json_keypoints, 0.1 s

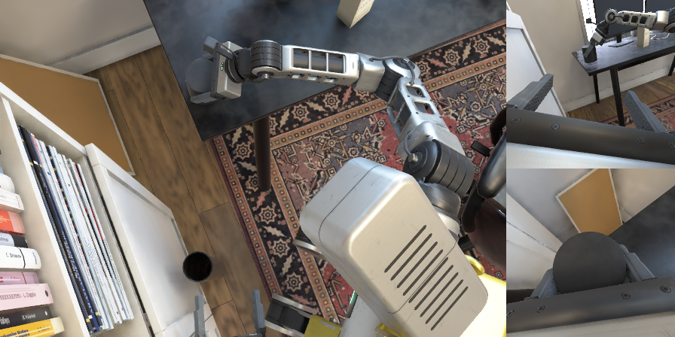R 550 -302 835, 67 22 -71, 31 -95 0, 78. L 302 114 892, 47 -88 -7, -82 -40 -41, 110. Camera 281 57 1958, 7 -19 -98, -93 -37 1
{"right": {"points": [468.9, -329.1, 919.9, 534.6, -256.1, 835.5, 564.9, -348.8, 835.2]}, "left": {"points": [246.4, 219.4, 900.5, 249.3, 87.5, 865.4, 355.7, 139.7, 918.9]}}

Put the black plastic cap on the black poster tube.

{"right": {"points": [450.8, -288.6, 922.7, 512.4, -212.1, 841.0, 548.0, -292.2, 839.9]}, "left": {"points": [246.4, 219.4, 900.5, 249.3, 87.6, 865.3, 355.7, 139.7, 918.9]}}
